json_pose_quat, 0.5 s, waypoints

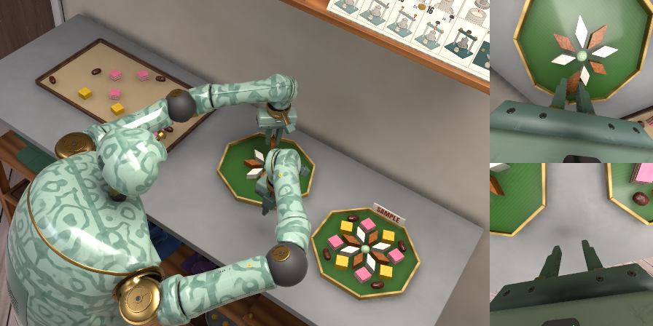R 568 -85 94, 0 0 -100, 39 -92 0, 40. L 710 163 92, 0 1 -100, -94 35 0, 18. Base. Camera -47 -851 1377, 37 56 -74, 88 -47 8
{"right": {"position": [0.568, -0.085, 0.094], "rotation": [0.001, -0.980, -0.200, 0.002], "gripper": 0.040}, "left": {"position": [0.710, 0.163, 0.092], "rotation": [0.003, -0.571, 0.821, 0.004], "gripper": 0.018}, "base": [0.000, 0.000, 0.000]}

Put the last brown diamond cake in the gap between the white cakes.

{"left": {"position": [0.713, 0.162, 0.055], "rotation": [0.002, -0.568, 0.823, 0.005], "gripper": 0.016}, "base": [0.000, 0.000, -0.001]}
